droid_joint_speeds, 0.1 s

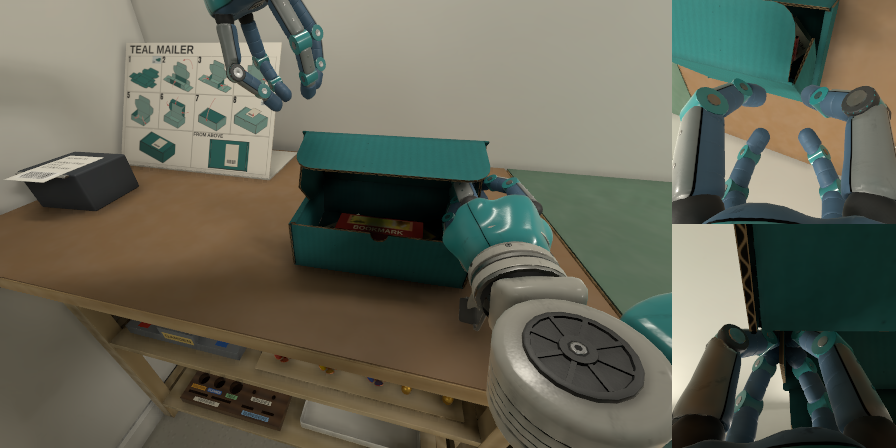R joints 55 26 -96 110 -40 -102 60, 465 -79 118, 100 2 4, -5 71 70, 2, tips 0 -8 122, 6 0 123, 0 7 121, -7 0 124. L joints 71 53 -53 108 89 -81 27, 466 135 220, 15 -34 -93, -74 59 -33, 40, tips 0 27 123, 27 0 123, 0 -26 123, -27 0 123. Torso joints 495. Base. Head 13 34. Camera 162 19 257, 81 18 -56, 22 -98 0

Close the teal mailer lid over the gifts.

[0.00, 0.00, 0.00, 0.00, 0.00, 0.00, 0.00, 1.00, 0.000, 0.000, 0.000, 0.000, 0.000, 0.000, 0.000, 0.000, 0.000, 0.000, 0.000, 0.000, 0.22, -0.84, -0.09, -1.29, 0.72, -0.38, -0.33, 0.69, 0.000, 0.000, 0.000, 0.000, 0.000, 0.000, 0.000, 0.000, 0.000, 0.000, 0.000, 0.000, 0.000, 0.000, 0.000, 0.00, 0.00, 0.00]
